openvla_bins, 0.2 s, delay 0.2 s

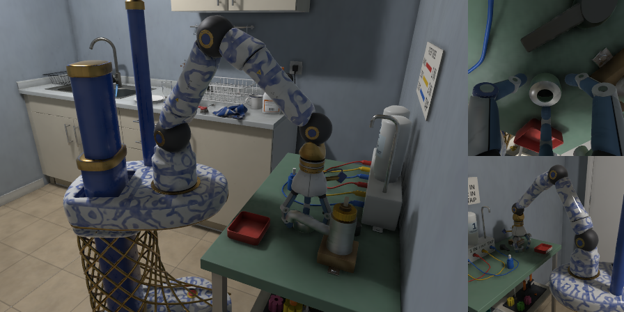R 187 168 841, -1 92 39, -25 37 -89, 71, tips 0 -43 147, 37 22 146, -38 22 146. Base. Camera 501, 1 -92 -39

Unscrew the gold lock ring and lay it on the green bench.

130 98 112 128 152 138 100 128 129 128 126 127 129 130 127 129 128 128 128
